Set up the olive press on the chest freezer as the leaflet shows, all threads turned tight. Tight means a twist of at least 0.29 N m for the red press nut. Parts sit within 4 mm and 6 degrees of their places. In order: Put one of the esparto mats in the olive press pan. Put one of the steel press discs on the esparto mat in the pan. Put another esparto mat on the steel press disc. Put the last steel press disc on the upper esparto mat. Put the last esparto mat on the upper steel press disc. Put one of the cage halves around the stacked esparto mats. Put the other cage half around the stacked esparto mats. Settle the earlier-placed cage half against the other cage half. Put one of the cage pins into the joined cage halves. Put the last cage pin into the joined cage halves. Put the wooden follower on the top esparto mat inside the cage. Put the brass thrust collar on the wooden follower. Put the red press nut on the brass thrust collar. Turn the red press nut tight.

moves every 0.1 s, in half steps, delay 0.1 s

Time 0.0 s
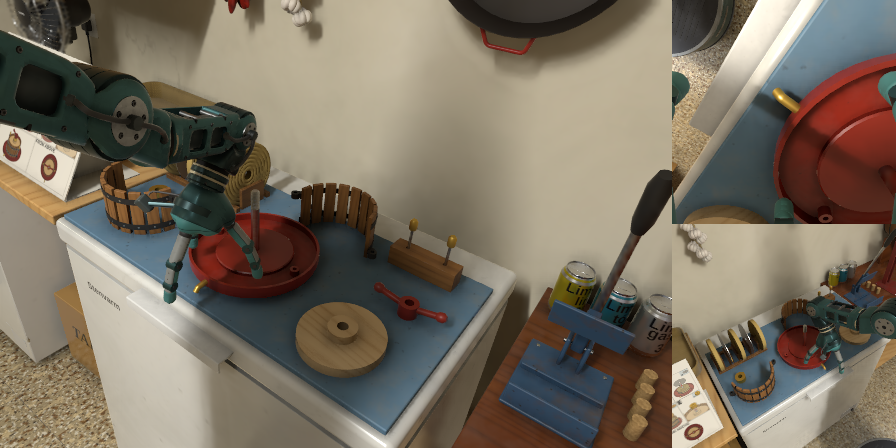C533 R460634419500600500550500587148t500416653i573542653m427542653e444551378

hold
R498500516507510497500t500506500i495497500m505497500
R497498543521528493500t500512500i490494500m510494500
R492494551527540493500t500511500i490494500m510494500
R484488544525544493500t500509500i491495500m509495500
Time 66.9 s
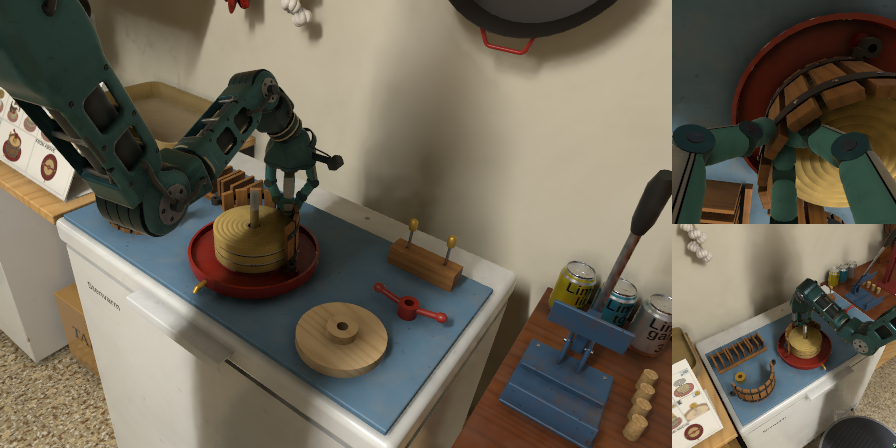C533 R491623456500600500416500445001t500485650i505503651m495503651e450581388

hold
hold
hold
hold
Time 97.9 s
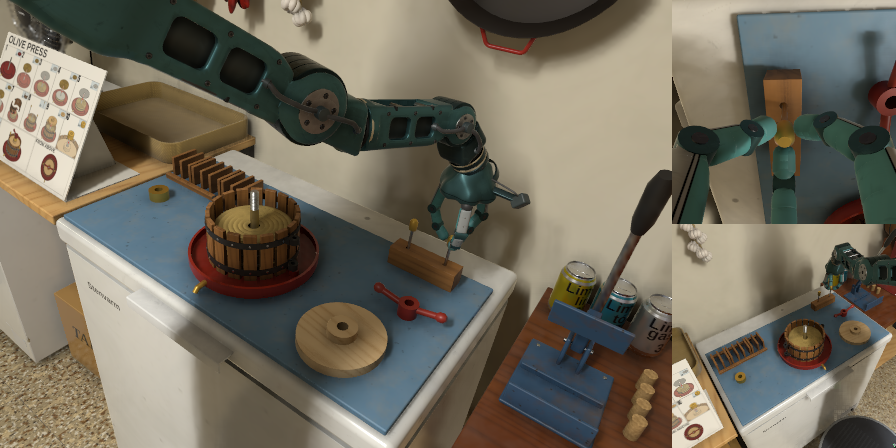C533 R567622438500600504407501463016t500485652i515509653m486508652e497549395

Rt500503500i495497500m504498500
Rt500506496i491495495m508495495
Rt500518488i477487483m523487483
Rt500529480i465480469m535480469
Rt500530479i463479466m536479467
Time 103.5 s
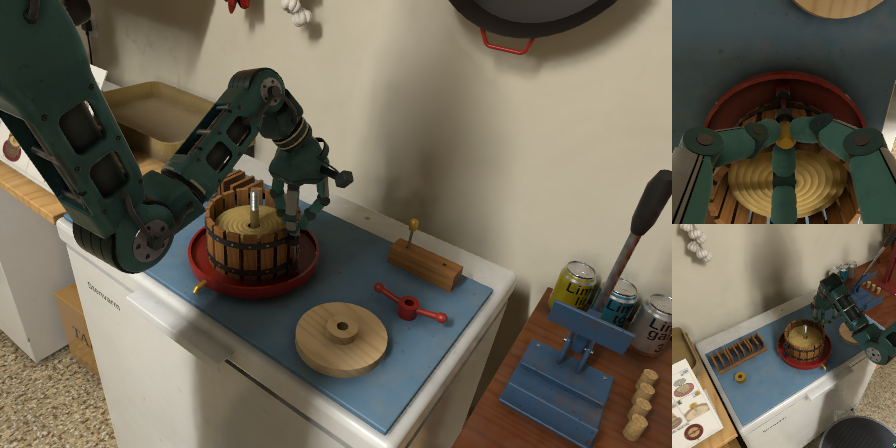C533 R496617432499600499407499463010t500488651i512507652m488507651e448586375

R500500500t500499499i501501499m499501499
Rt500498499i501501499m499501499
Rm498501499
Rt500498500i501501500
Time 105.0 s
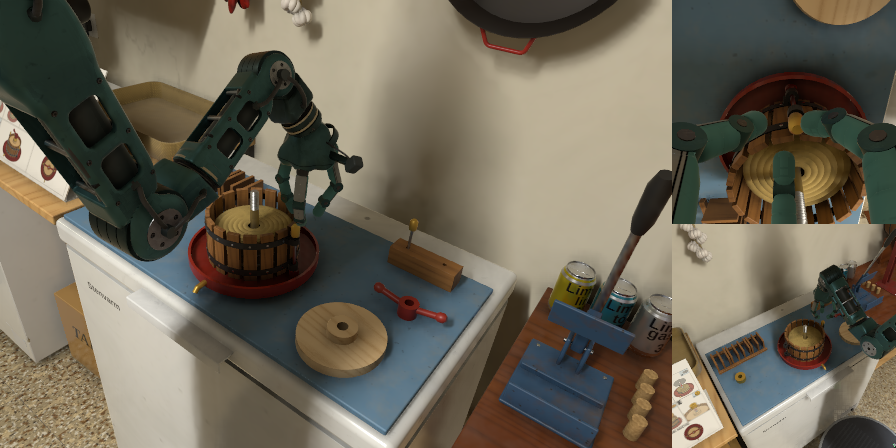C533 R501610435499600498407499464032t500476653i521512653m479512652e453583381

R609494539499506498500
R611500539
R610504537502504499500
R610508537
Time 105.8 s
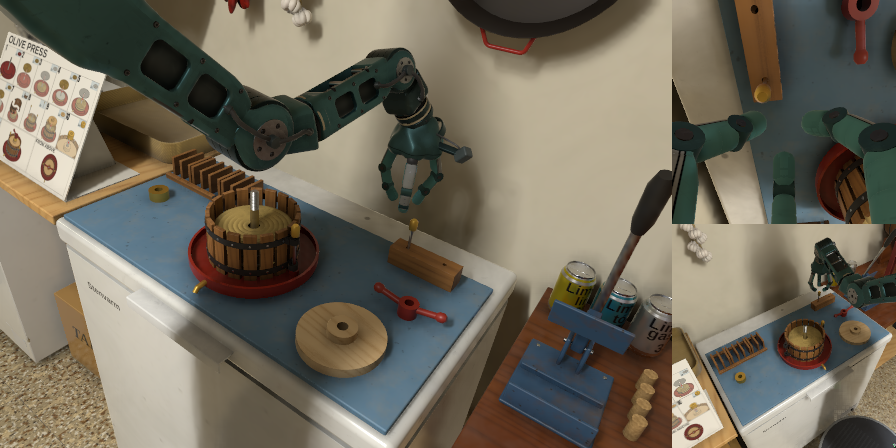C533 R546610450499600498405498469032t500476652i521512653m479512652e482559400

R509502503
hold
hold
hold
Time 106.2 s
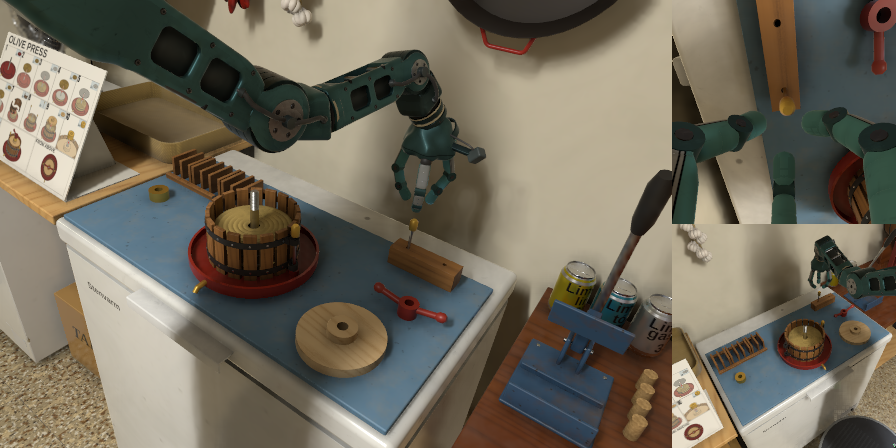C533 R551611451500600499405500469032t500476652i521512653m479512652e485556402

hold
hold
R501502502
hold
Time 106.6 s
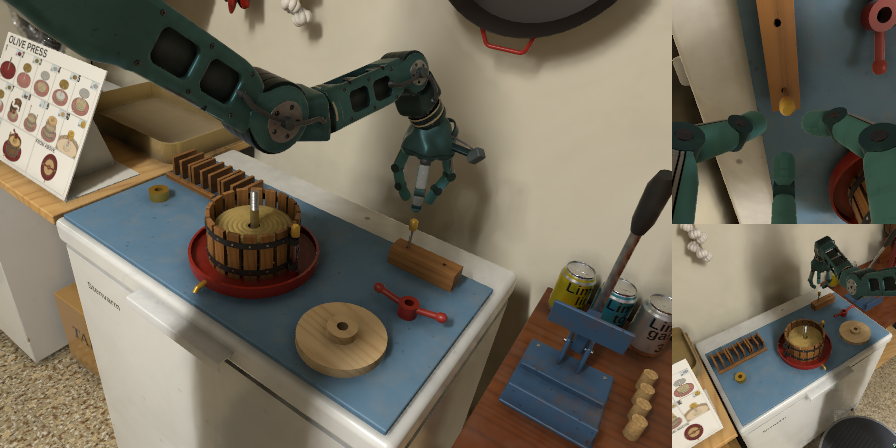C533 R551611452500600499405500469032t500476652i521512653m479512652e485556402

R500500500
hold
hold
R502514493506500500500
R502528487511502501500
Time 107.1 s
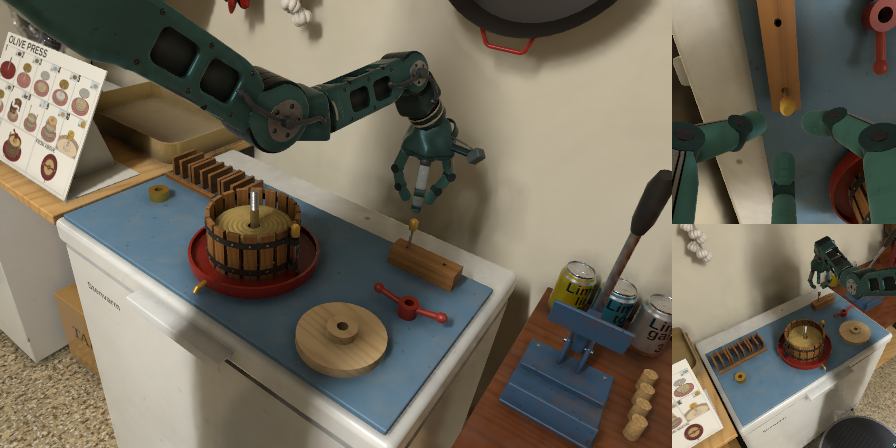C533 R551611452500600499405500469032t500476652i521512653m479512652e485556402

R501534489
R499534496t500502500i497498500m502499500
R500534500t500504500i495497500m504498500
R500532500t500504500
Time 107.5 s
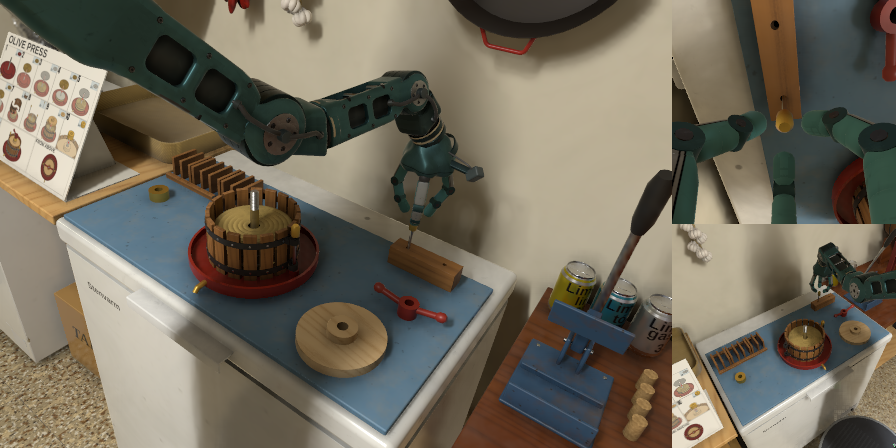C533 R551618450500600504405501470032t500476652i521512653m479512652e485559399

R501518502t500504500i495497500m504498500
Rt500504500i495497500m504498500
Rt500504500i495497500m504498500
Rt500504500i495497500m504497500
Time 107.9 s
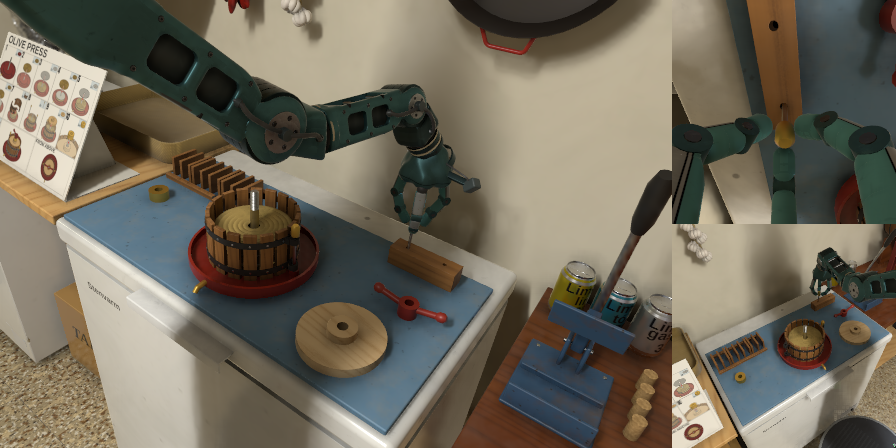C533 R551622450500600504405501470020t500481652i515509653m484509652e485558399

Rt500504500i495497500m504497500
Rt500504500i497498499m502499500
Rt500511494i485491490m515491491
Rt500522486i471483476m529483477
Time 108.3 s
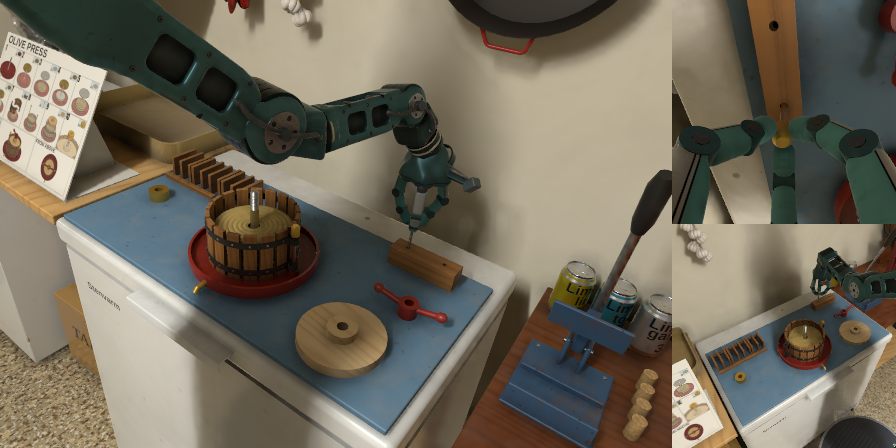C533 R551622450500600504405501470013t500485653i512507654m486508653e485558399

Rt500530478i463478463m538478464
Ri464479465m537479465
Rt500529480i464480466m536479466
hold
R499498498
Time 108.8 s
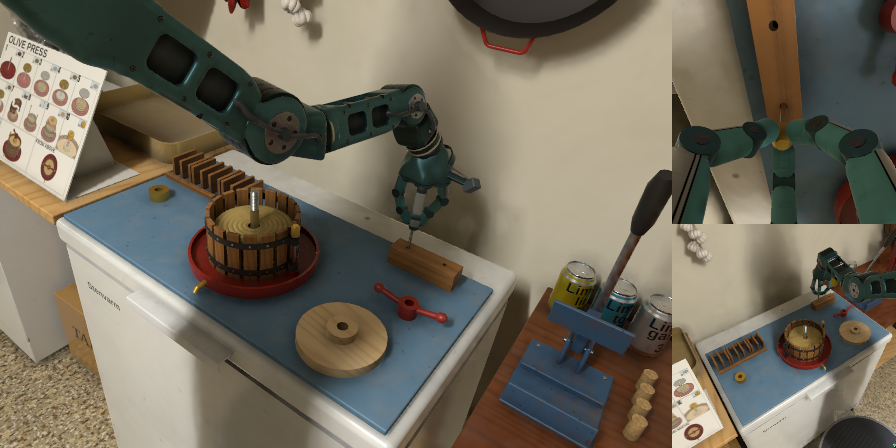C533 R551622450500600504405501470009t500487651i509505651m488507652e485558399

hold
R499498498
R500498500
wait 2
R499472498
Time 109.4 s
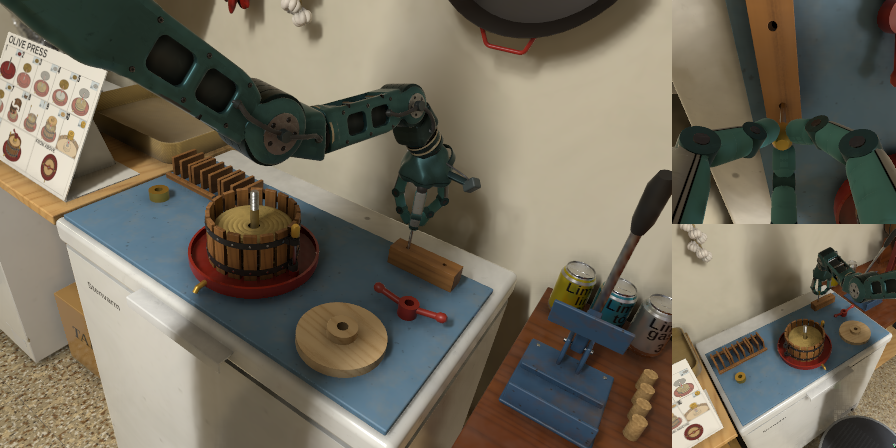C533 R551622450500600504405501470009t500487651i509505651m488507652e485559399

R497446499
R485436500500498500500
R468438504500496500500
R437444514497494499500
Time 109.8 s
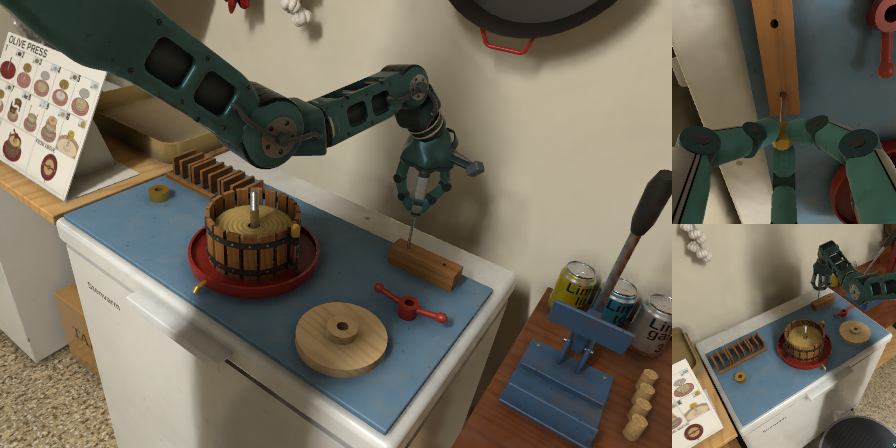C533 R550613450500600504405501470009t500487651i509505651m488507652e484560398

R409450523496494499500
R395454525496492499500
R391456526497492499500
R392458524497492499500
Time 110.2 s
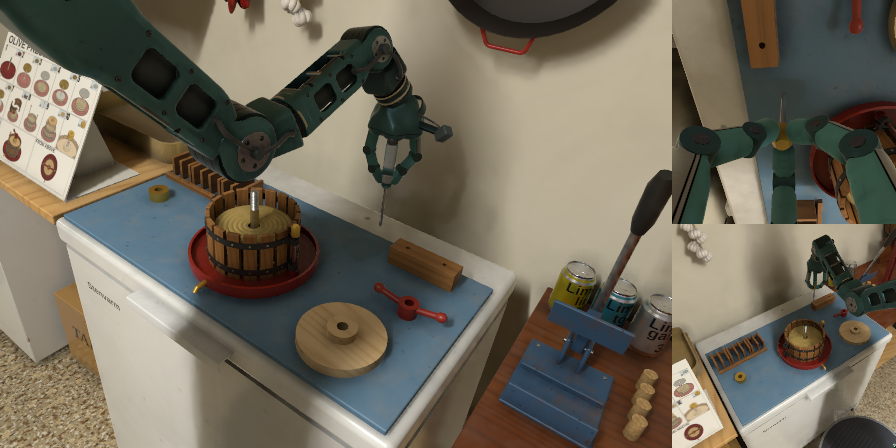C533 R533601454501600503406502465009t500487651i509505651m488507652e474566399

R391458522498492501500
R390462518498492501500i464480467
R390466516497492499500
R386470517498490501500
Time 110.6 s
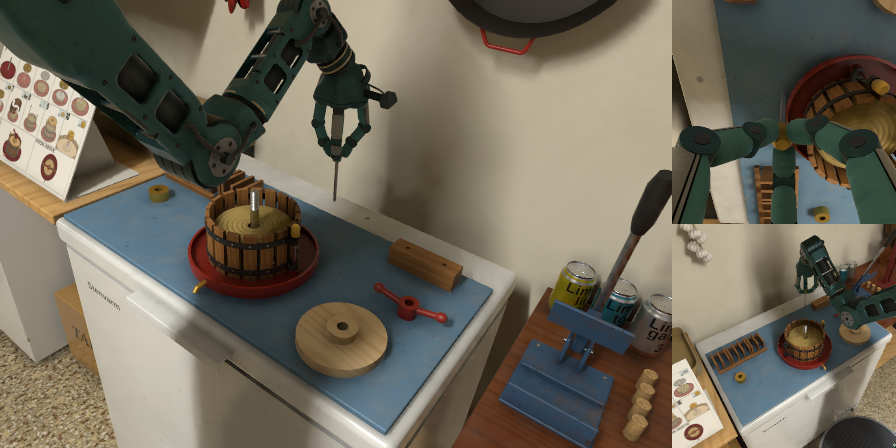C533 R509592458502600502409503460009t500487651i509505651m488507652e463570401

R383476516498490501500
R384484511499492503500
R383490508499492503500
R384494505497490503500
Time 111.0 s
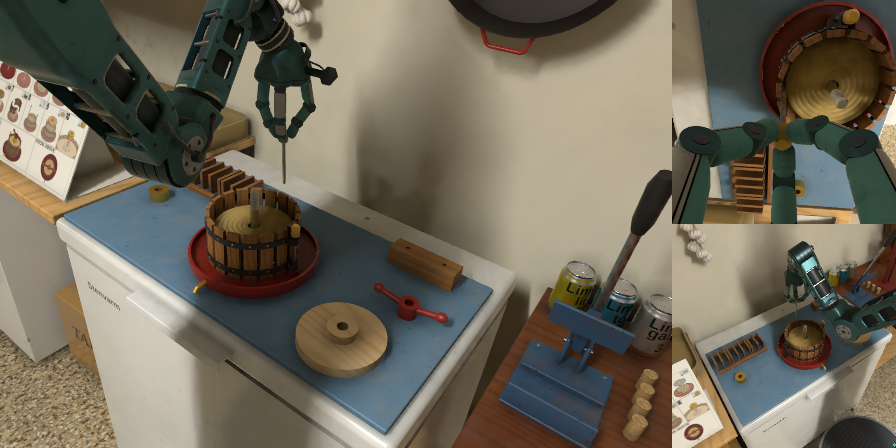C533 R484587461503600502411503454009t500487651i509505651m488507652e451573403

R390496503497490503500
R409500504497494503500
R434500502499496504500i464481467
R465500501
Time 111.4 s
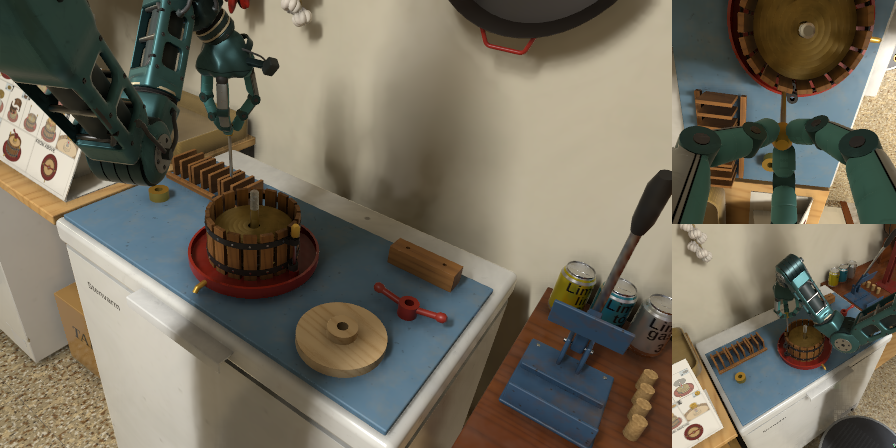C533 R461586461501600500415501448009t500487651i509505651m488507652e440574404

hold
Ri464481467m537479466
Ri464481467
R500502500i464481468
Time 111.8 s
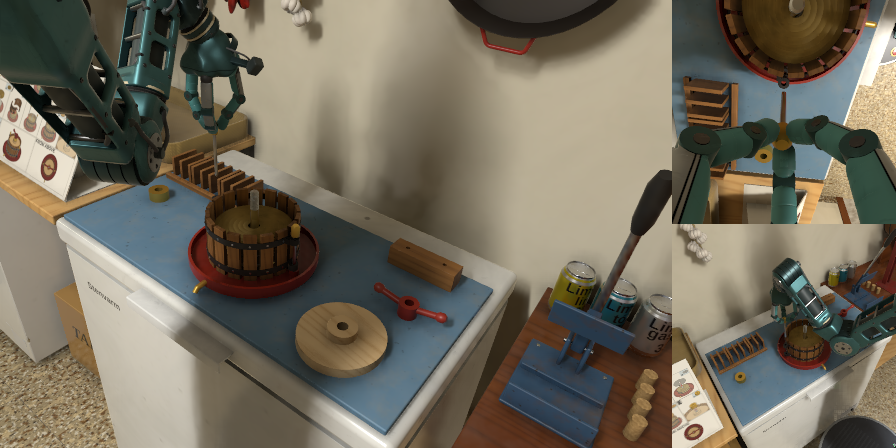C533 R456586461500600500415500447009t500487651i509505651m488507652e438574404

R498518501i464481468
R497536499i464481468
R499542498503498501500i464481468
R501536497i464481468
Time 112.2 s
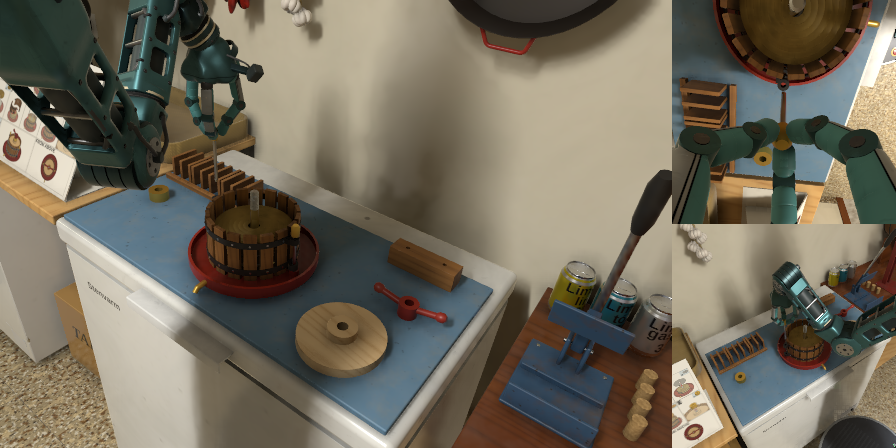C533 R456590461500600500415500447009t500487651i509505651m488507652e438575402

R502528499502500499500i464481468
R500524500i464481468
R500522500i464481468
R500522500i464481468
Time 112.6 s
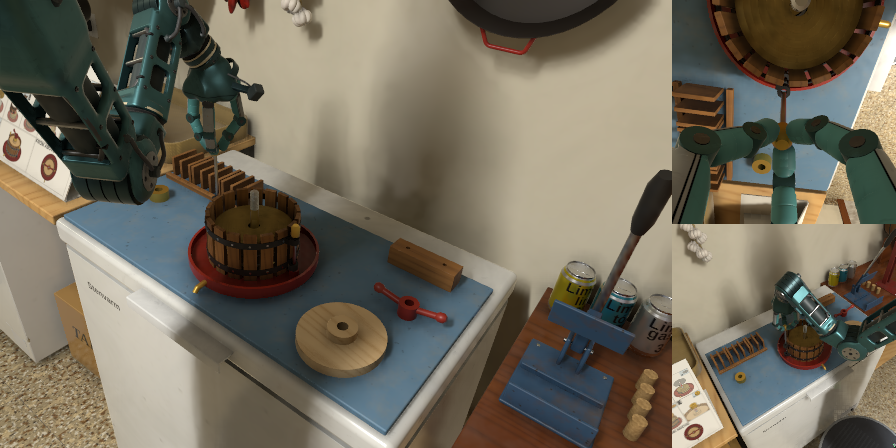C533 R456597461500600502415500447009t500487651i509505651m488507652e438578397

R500524500i464481468
R500526500i464481468
R500530500498500501500i464481468
R501532502i464481468
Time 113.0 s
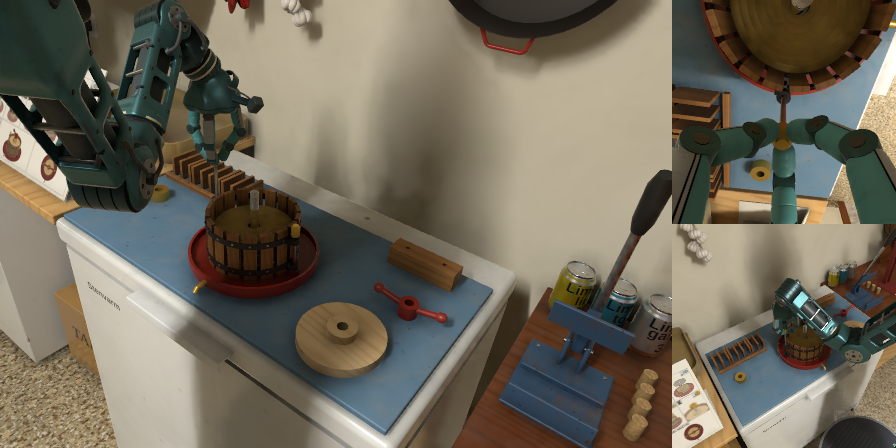C533 R456602461500600501415500447009t500487651i509505651m488507652e438579395

R501532502498500501500i464481468
R500530500498500501500i464481468
R502526499i464481468
R501522497i464481468
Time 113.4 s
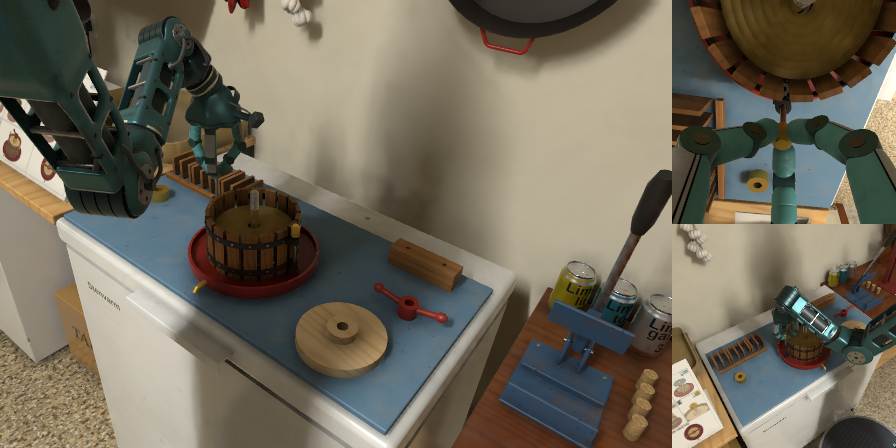C533 R456609461499600500415499447009t500487651i509505651m488507652e438580393

R499520498i464482468
R500518500501500497500i464482468
R500518500i464482468
R499518498t500522486i471485478m530483476
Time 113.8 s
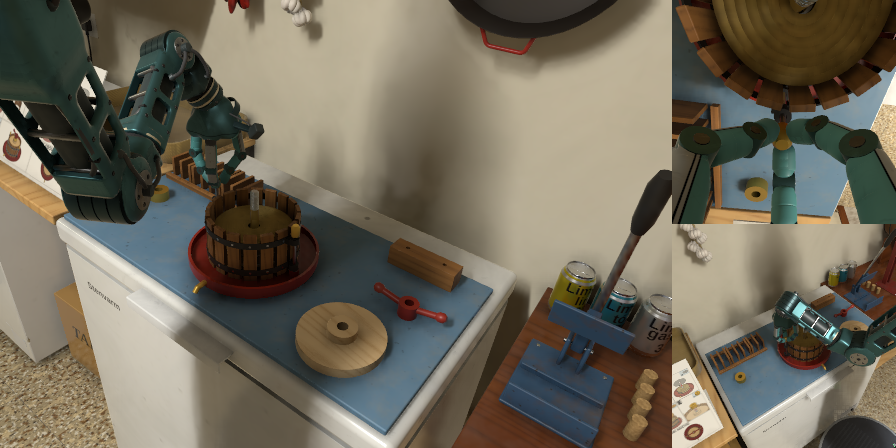C533 R456614461500600500415500447009t500487651i509505651m488507652e438581391

Rt500508496i489495494m511493494
R500502500t500499500i501500500m500500501
Rt500499500m499500500
Rt500499499i501501499m499501499
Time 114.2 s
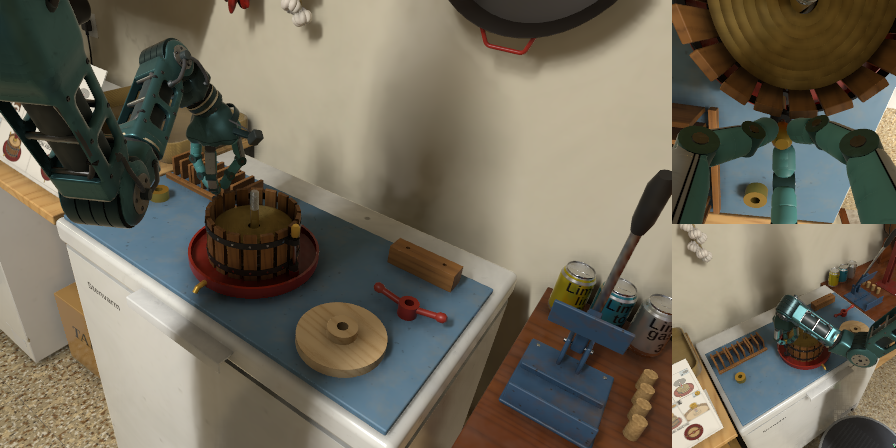C533 R456616461500600500415500447011t500485651i511506652m487508652e438582390

Rt500499499i501501499m499501499
Rt500499499m499501499
R500500500t500499500
Rt500499501i503502501
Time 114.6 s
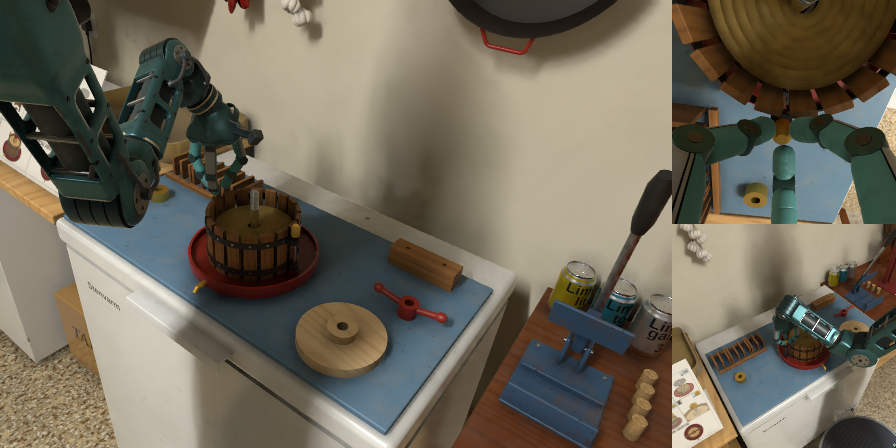C533 R456616461500600500415500447015t500484651i512507651m485509652e438582390

Rt500499501i504502501m499501501
Rt500498501
hold
hold
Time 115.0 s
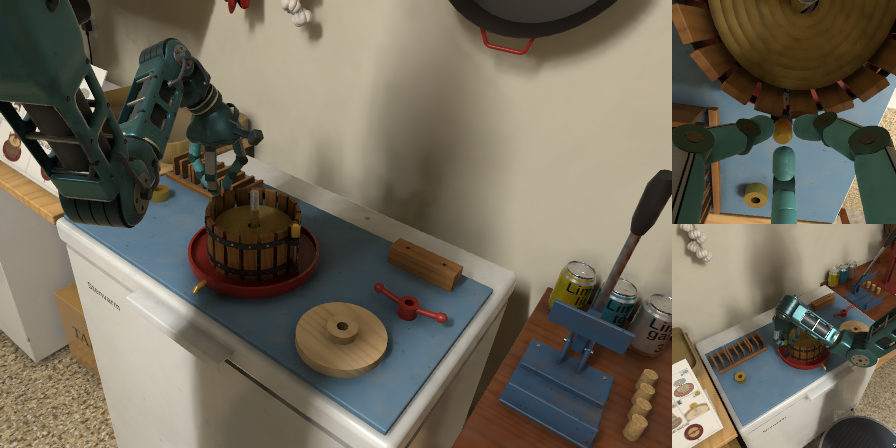C533 R456616461500600500415500447020t500482652i515509652m484509652e438582390

hold
hold
R502496499t500499500i501501500m499501500
R505476494t500493500i506503500m494503500
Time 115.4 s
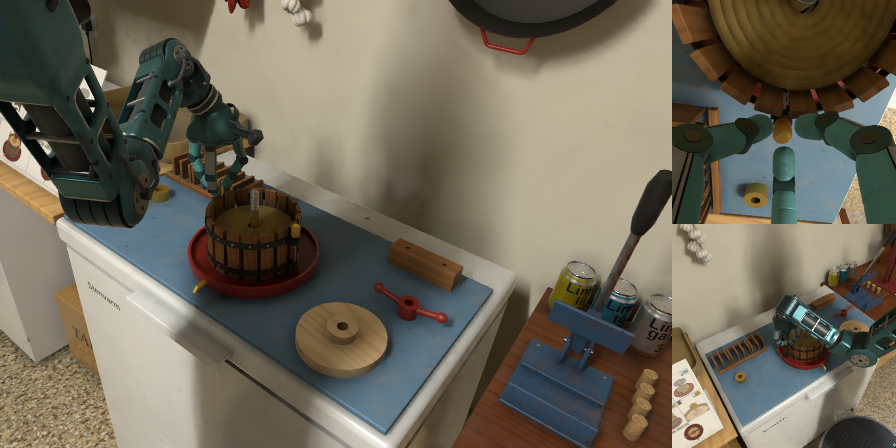C533 R456616461500600500415500447021t500481652i516509652m484509652e438582390

R515456487500502500500t500488500i511506500m489506500
R539452465502504499500t500484500i514508500m486508500
R565458442503506501500t500485500i514508500m486508500
R577468425503508501500
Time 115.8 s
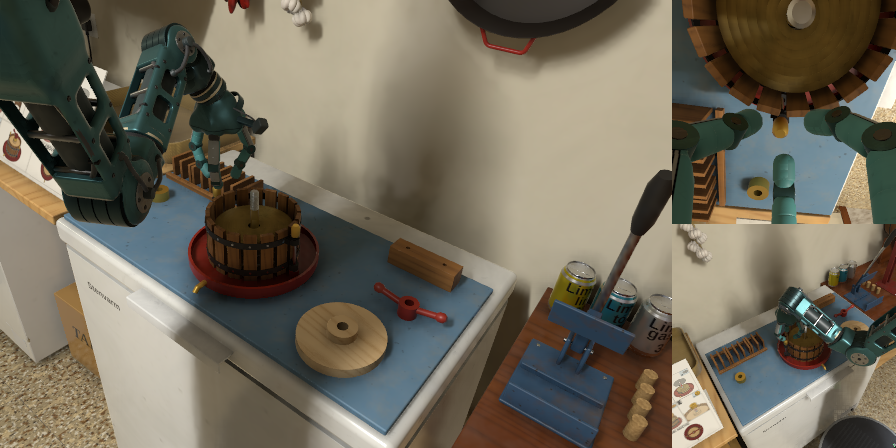C533 R460609458500600501414501448043t500469652i525515652m475515652e439582389

R582476420503510501500
R580490416501512502500
R578502415500512500500
R574518416497512499500
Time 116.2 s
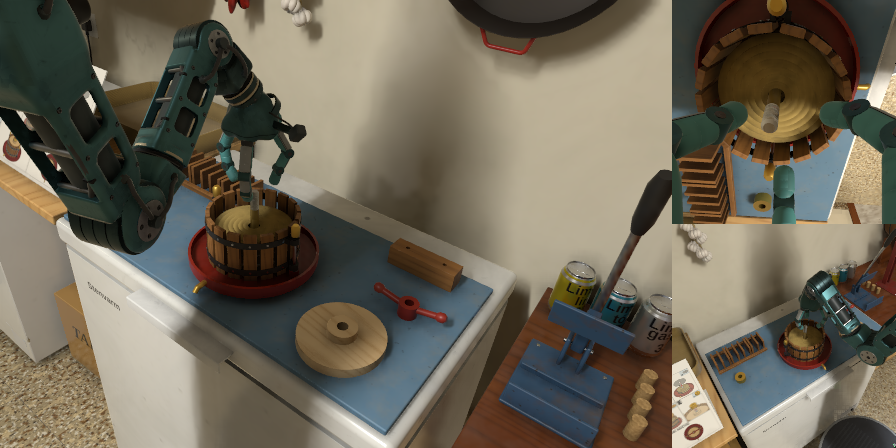C533 R478604441499600503411500455064t500460652i534520652m465520652e444585380

R575530418497512499500
R573540418498514501500
R571548419497514499500
R570552421496514499500
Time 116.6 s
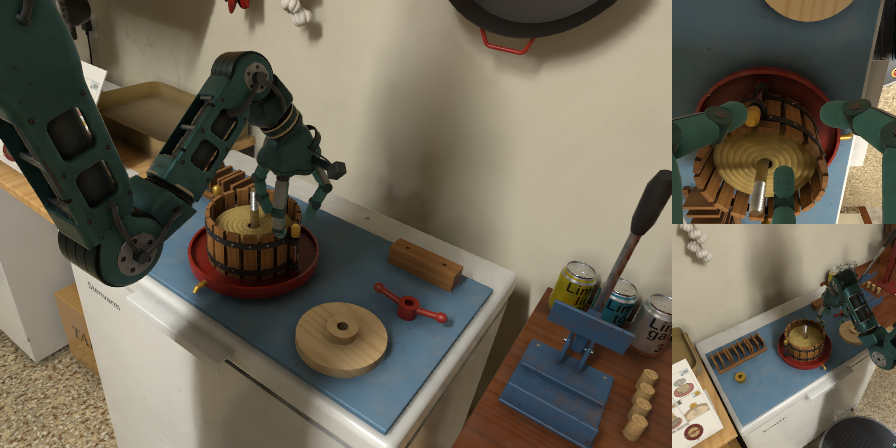C533 R494610423498600503407499463064t500460652i535520652m465520652e446587369

R568554424497514499500
R567558426497514497500
R564556430497514497500
R551546442497512497500
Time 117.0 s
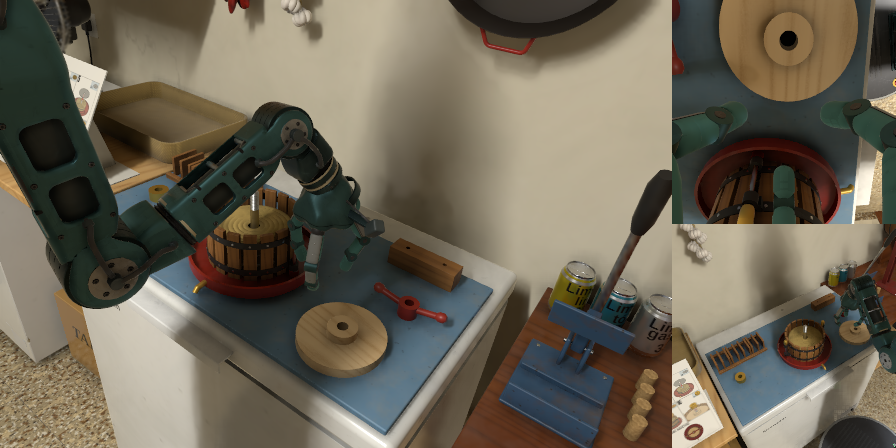C533 R509622406499600501404499473064t500460652i535520652m465520652e444588363

R539534456499508496500
R520520477499504498500
hold
hold
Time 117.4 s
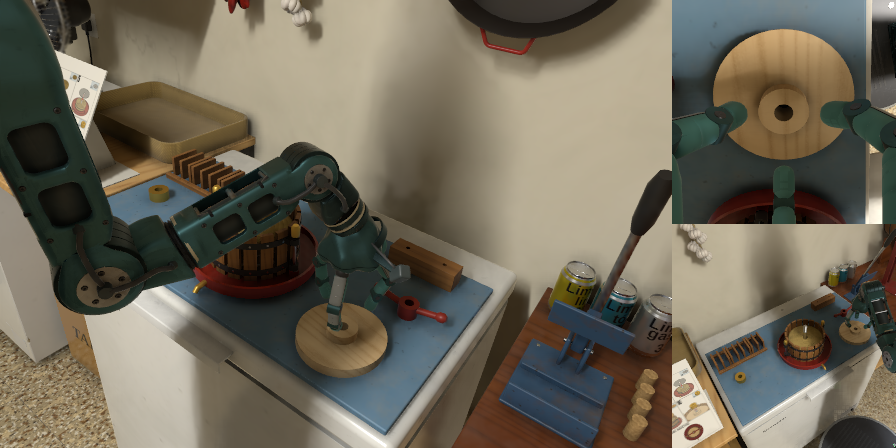C533 R518629396500600500402500480064t500460652i535520652m465520652e445588361

hold
hold
R502516499
R502532499
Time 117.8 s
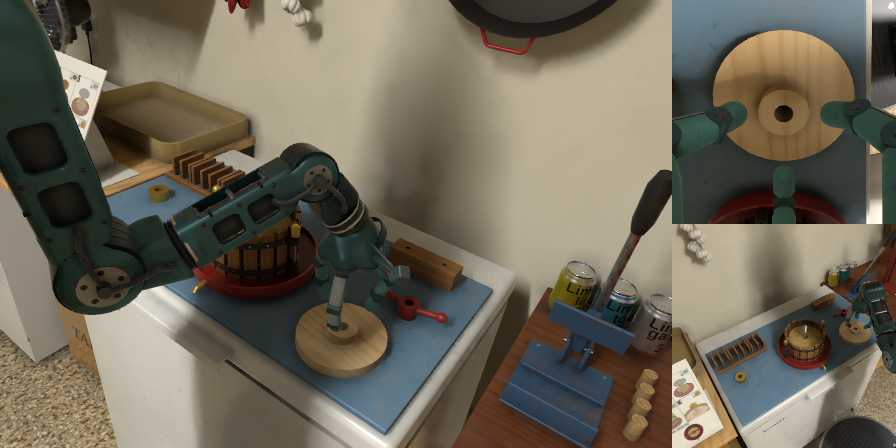C533 R518629396500600500402500480064t500460652i535520652m465520652e445588361

R502536499
R500532500t500502500i498499500m502499500
R500530500t500504500i496498500m504497500
R500528500
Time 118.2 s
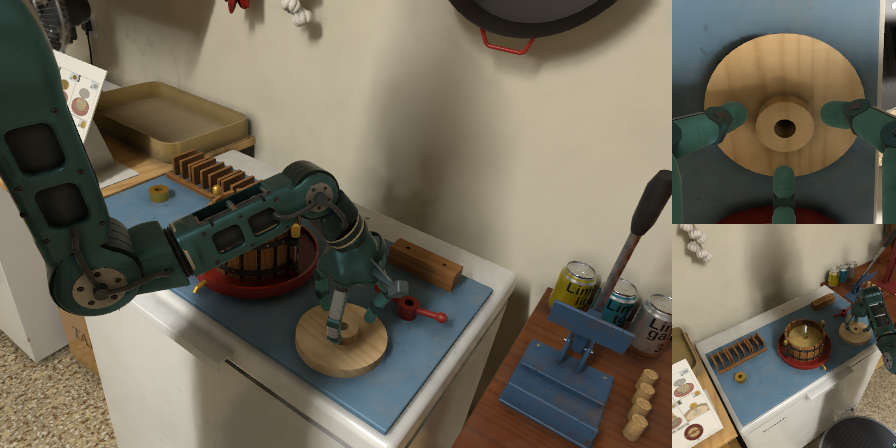C533 R518636396500600500402500480063t500460652i535520652m465520652e444588360

R500516500t500504500i496498500m504497500
R500506500t500504500i496498500m504498500
Rt500504500i496498500m504498500
Rt500504500i496498500m504498500
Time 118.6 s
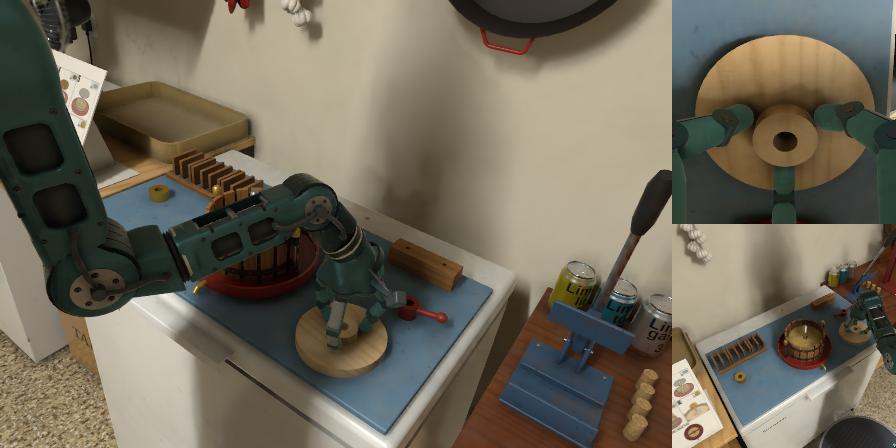C533 R518640396500600500402500480052t500465652i530517652m470517652e443588360

Rt500504500i496498500m501500500
Rt500504501i496498500
Rt500504501i500500499
Rt500500499i498499499m502499499
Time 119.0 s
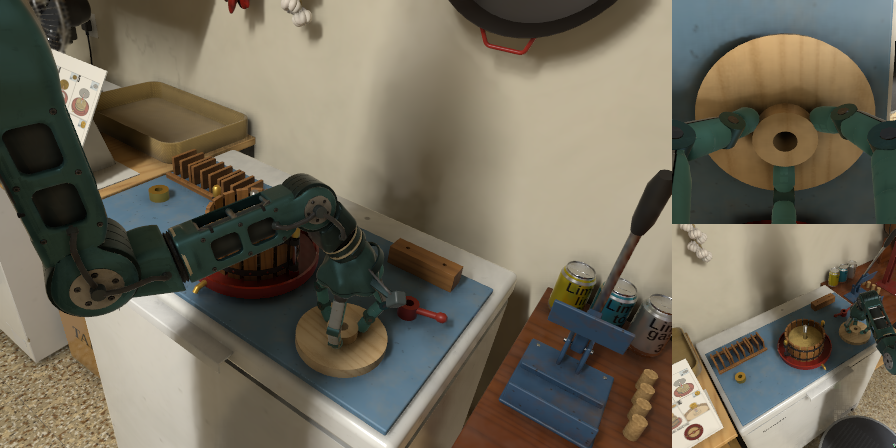C533 R518640396500600500402500480046t500470652i527515653m471517653e443588360

Rt500512495i483490493m518489493
Rt500524488i468482482m533481482
R500494500t500532483i460477472m541477472
R499472504
R499444511m539478473
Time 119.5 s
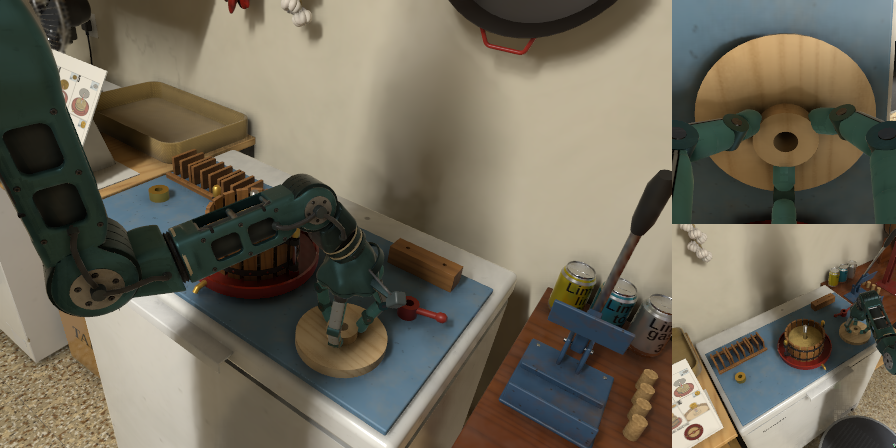C533 R518640396500600500402500480041t500473651i525515652m474515652e443588360

R496420528503500503500
R494406546504500505500
R488402561504500505500
R479406567504500505500
